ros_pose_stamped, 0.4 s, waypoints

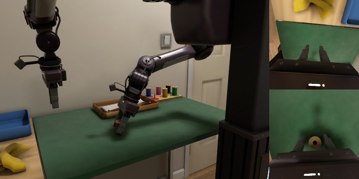R 273 276 812, 7 44 -90, 99 -15 0, 56. L 272 506 954, 10 1 -99, 99 6 10, 32. Base. Camera -472 554 1164, 88 -42 -24, -44 -90 -2
right_pose: {position: {x: 0.2734, y: 0.2763, z: 0.8117}, orientation: {x: -0.740, y: -0.633, z: -0.172, w: 0.148}}
right_gripper: {position: 0.0564}
left_pose: {position: {x: 0.2724, y: 0.5060, z: 0.9538}, orientation: {x: 0.685, y: 0.727, z: 0.036, w: 0.035}}
left_gripper: {position: 0.0319}
base: {forward: 0.0000, left: 0.0000, turn_left: 0.000}

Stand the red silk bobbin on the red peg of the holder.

right_pose: {position: {x: 0.2723, y: 0.2763, z: 0.8098}, orientation: {x: -0.740, y: -0.633, z: -0.172, w: 0.149}}
left_pose: {position: {x: 0.2722, y: 0.5067, z: 0.9534}, orientation: {x: 0.685, y: 0.727, z: 0.036, w: 0.035}}
base: {forward: -0.0001, left: -0.0001, turn_left: 0.000}
